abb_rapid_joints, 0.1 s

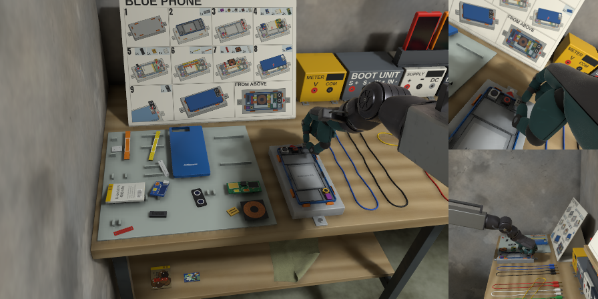R joints 63 76 176 15 -38 0, 445 -645 36, 23 9 -97, 40 -92 1, 0, tips 18 37 104, 20 57 103, 7 33 76, -8 29 69, -17 31 61. Torso joints 680. Base. Camera 487 56 588, 15 -74 -65, -97 -25 6
MoveAbsJ [62.7,76.3,175.5,15.0,-38.1,-0.3], vmax, fine, tool0;
g_MoveTo 0.0;
Set_thumb [18.3,37.3,103.8];
Set_index [19.6,56.8,103.3];
Set_middle [6.5,33.0,76.1];
Set_ring [-8.1,29.3,69.2];
Set_little [-17.0,31.0,61.2];
Set_torso [680.5];
Set_base [0.0,0.0,0.0];

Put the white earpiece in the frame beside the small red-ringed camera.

MoveAbsJ [64.4,75.5,180.2,22.9,-38.9,-5.3], vmax, fine, tool0;
g_MoveTo 0.1;
Set_thumb [17.3,41.3,101.8];
Set_index [20.1,53.9,101.5];
Set_middle [6.5,32.9,75.9];
Set_ring [-8.1,29.3,67.2];
Set_little [-16.4,31.2,62.1];
Set_base [0.1,0.1,0.0];
